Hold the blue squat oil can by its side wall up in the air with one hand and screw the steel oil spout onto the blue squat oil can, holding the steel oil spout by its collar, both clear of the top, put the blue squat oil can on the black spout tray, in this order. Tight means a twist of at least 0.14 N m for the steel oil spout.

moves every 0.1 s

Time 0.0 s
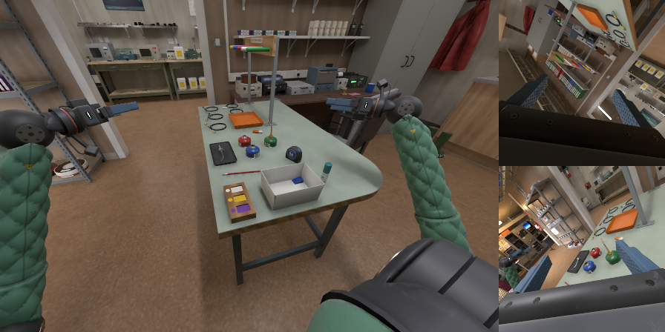C537 R578551418417507555553539575110e654639308 L407545386546507588415531542110e360644269

R500498498 L500499498
hold
R499499499
R499499499 L499499499
Re498498499 Le503499499
hold
Re497497497 Le503498496
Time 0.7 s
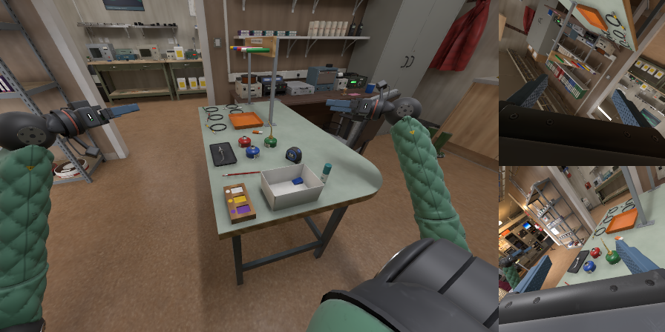C537 R578552418417507555553539575110e654640307 L407547386546507588415531542110e361645268

Re497497497 Le503498496
Re497495496 Le503496495
Re497496496 Le504497495
Re496495496 Le504496495
Re496495495 Le504496494
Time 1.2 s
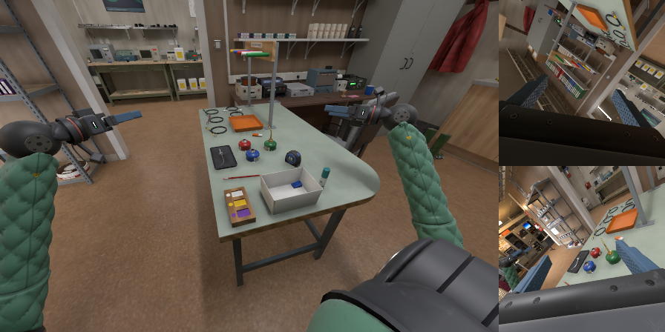C537 R578557418417507555553539575110e652643305 L407552386546507588415531542110e362648265

Re495495495 Le504495493
Re495494494 Le505495492
Re495493494 Le505494492
Re494493493 Le505494491
Re494493493 Le505493490
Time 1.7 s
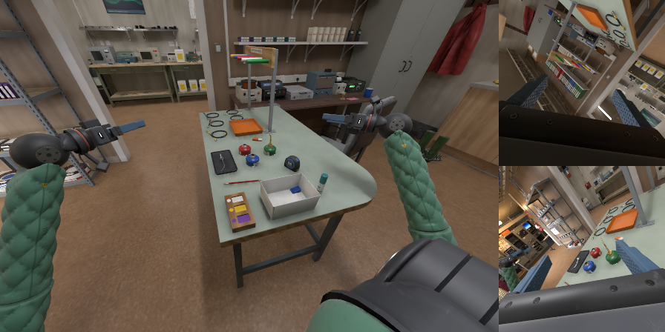C537 R578565418417507555553539575110e649648301 L407560386546507589415531542110e364653260

Re494491492 Le506492490
Re493491492 Le506492490
Re493491492 Le506491489
Re493490491 Le506490489
Re492489491 Le507489488
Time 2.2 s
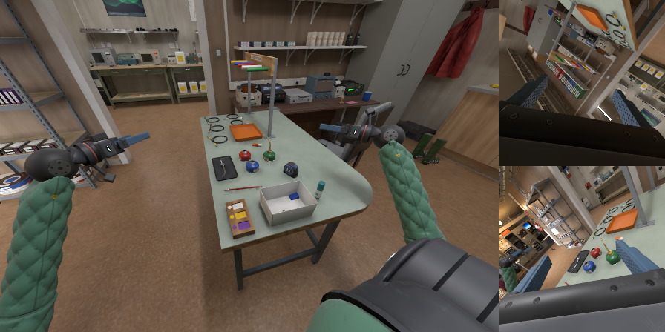C537 R578575418417507555553539575110e646653295 L407570386546507589415531542110e366658254

Re492488490 Le507488488
Re492488491 Le507488488
Re492488491 Le506488488
Re492488491 Le506487488
Re492488491 Le506487489
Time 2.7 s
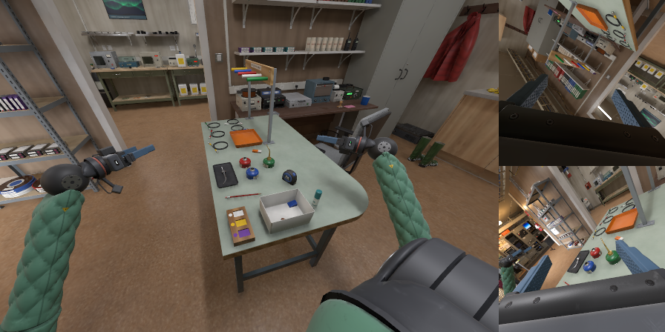C537 R578587418417507555553539575110e641659289 L407582386546507589415531542110e369664247

Re492487492 Le506487489
Re492487492 Le506486489
Re492487492 Le506486489
Re492486492 Le506486490
Re492486493 Le506486490
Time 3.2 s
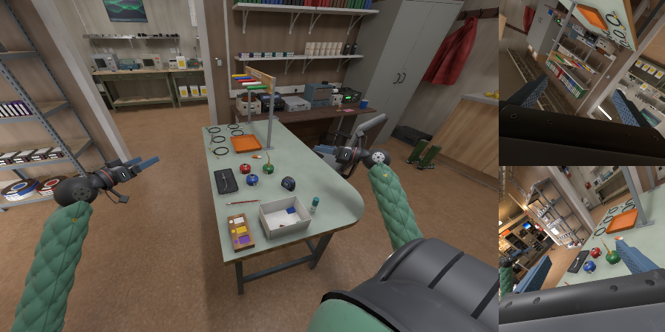C537 R578599418417507555553539575110e637664284 L407593386546507588415531542110e372668240

Re492486493 Le506485490
Re492486493 Le506485490
Re492485493 Le506485490
Re492485494 Le505484491
Re492485494 Le505484491
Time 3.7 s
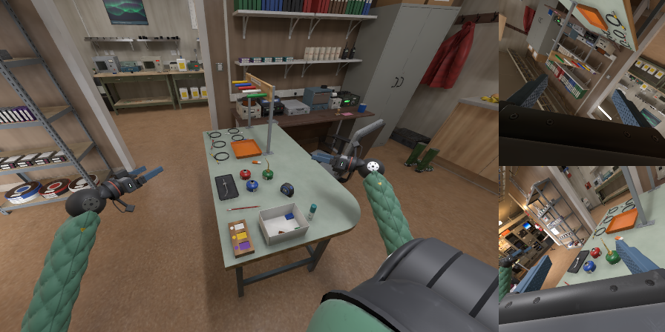C537 R578610418417507555553539575110e633668279 L407605386546507588415531542110e375671234

Re492485494 Le505483491
Re492485494 Le505483492
Re492485495 Le505483492
Re492484495 Le505483493
Re492484495 Le505483493
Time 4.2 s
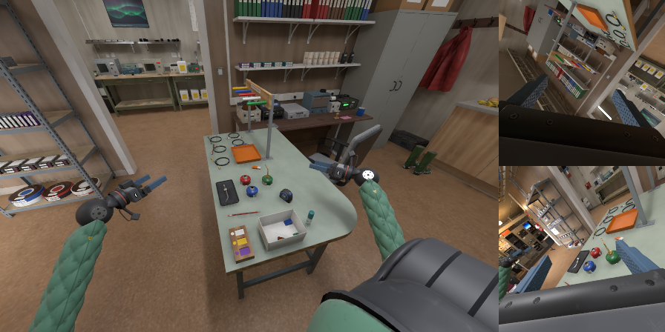C537 R578622418417507555553539575110e629672274 L407616387546507589415531542110e377674228

Re492484496 Le505483493
Re492484496 Le505483494
Re492484496 Le505482494
Re492483497 Le505482494
Re492484497 Le504482494
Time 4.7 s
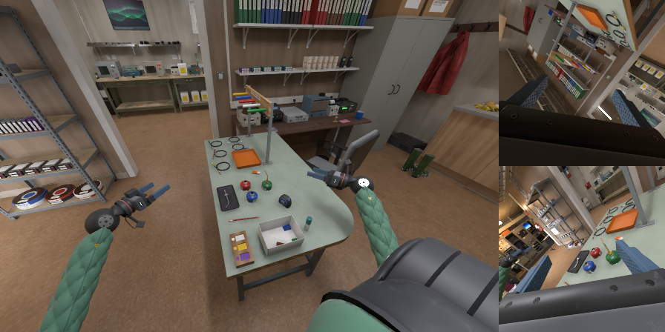C537 R578633418417507555553539575110e624675270 L407628386546507588415531542110e380676223

Re492483497 Le504482495
Re493485498 Le504484496
Re494487499 Le504486497
Re495489500 Le504488498
Re495489500 Le503488499
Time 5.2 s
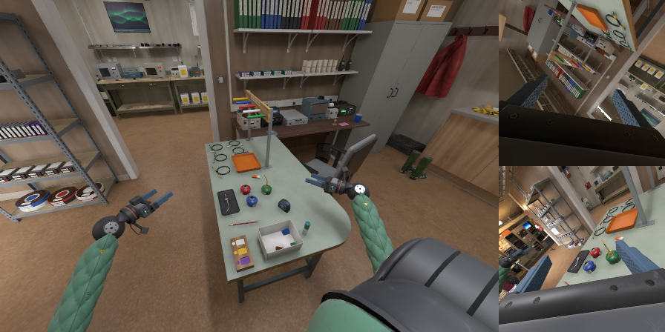C537 R578643418417507555553539575110e621677268 L407637387546507589415531542110e382678220

Re496490501 Le503489499
Re496491501 Le503490500
Re497492501 L500498498e503492500
R499497498e497493501 Le502492501
Re497494502
